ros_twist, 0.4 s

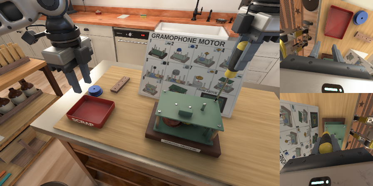R 510 -124 287, 0 0 -100, -97 -24 0, 29. L 360 284 223, 0 0 -100, 100 2 0, 38. Base. Head 18 41. Camera 120 26 456, 72 24 -66, 31 -95 0

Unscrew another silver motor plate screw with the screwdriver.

right_twist: {linear: {x: 0.004, y: 0.002, z: 0.000}, angular: {x: 0.01, y: 0.00, z: 2.24}}
right_gripper: {position: 0.019}
left_twist: {linear: {x: 0.000, y: 0.000, z: 0.000}, angular: {x: 0.00, y: 0.00, z: 0.00}}
left_gripper: {position: 0.038}
cmd_vel: {linear: {x: 0.000, y: 0.000}, angular: {z: 0.000}}
head: {pan: 0.00, tilt: 0.00}
